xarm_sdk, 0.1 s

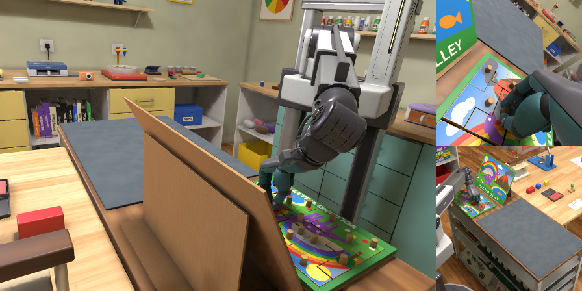R 660 155 31, 4 1 -100, -40 -92 -2, 3, tips 15 39 122, 24 60 122, 6 54 122, -9 30 73, -18 32 64. Base. Camera 1194 398 360, -76 -56 -34, -62 78 9
arm.set_servo_cartesian([659.7, 155.0, 30.7, -178.8, -1.7, -23.6])
arm.set_gripper_position(32)
arm.move_thumb(14.8, 38.8, 121.8)
arm.move_index(24.0, 60.2, 122.1)
arm.move_middle(5.7, 54.4, 122.0)
arm.move_ring(-8.7, 30.1, 72.6)
arm.move_little(-17.5, 31.5, 64.4)
base.move(0.0, 0.0, 0.0)

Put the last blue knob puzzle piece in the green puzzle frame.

arm.set_servo_cartesian([659.6, 155.0, 30.6, -178.8, -1.7, -23.6])
arm.set_gripper_position(47)
arm.move_thumb(14.8, 37.8, 121.7)
arm.move_index(24.0, 61.2, 122.1)
arm.move_middle(5.7, 55.3, 122.0)
arm.move_ring(-8.7, 30.1, 73.5)
arm.move_little(-16.9, 31.8, 65.2)
base.move(0.2, -0.1, 0.0)
